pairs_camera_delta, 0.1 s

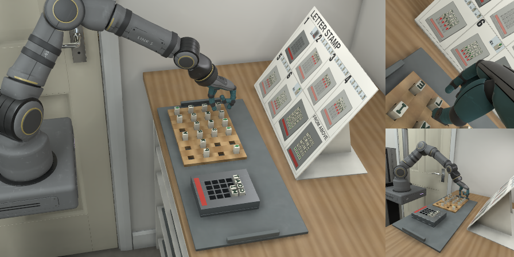R 81 -62 1450, -3 78 62, 98 -11 18, 18, tips 12 18 105, 13 61 105, 6 36 62. Base. Camera 913, 3 -78 -63

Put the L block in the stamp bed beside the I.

position x=+0 y=+4 z=+3 grip=-5 thumb thumb_x=+0 thumb_y=+6 thumb_z=+0 index index_x=+0 index_y=-5 index_z=+0 middle middle_x=+0 middle_y=+0 middle_z=+0 | base forward=+0 left=+0 turn_left=+0.0
